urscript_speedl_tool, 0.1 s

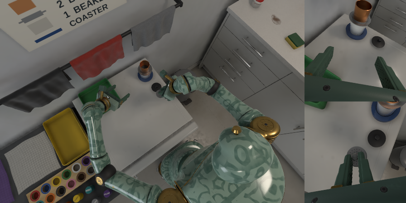R 53 782 307, -43 89 18, 39 0 92, 12. L -162 786 308, 45 57 69, 84 -1 -54, 80. Base. Camera 1795, 0 95 31, 100 0 0

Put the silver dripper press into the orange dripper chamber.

speedl(in_tool([0.150, 0.112, -0.002, -0.12, 0.00, 0.28]), a=5) # right
rq_move(233) # right
speedl(in_tool([0.000, 0.000, 0.000, 0.00, 0.00, 0.00]), a=5) # left
rq_move(69) # left
set_base([0.000, 0.000, 0.00])
